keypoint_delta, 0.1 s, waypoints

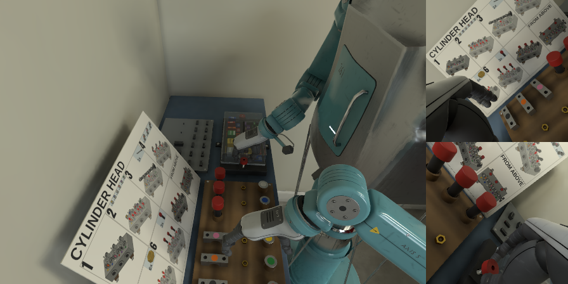R 100 593 618, 1 99 17, -100 0 8, 9, tips 15 30 124, 16 64 125, 7 45 63. L 89 501 266, 3 100 0, 100 -3 -8, 96, tips 15 12 123, 21 -106 124, 4 -106 125. Base. Camera 647, 0 64 77, 100 0 0

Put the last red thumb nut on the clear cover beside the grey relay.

R500504500491500501509500499t501512497i502488497m500500500 L501499500499502501499500501 B500499500
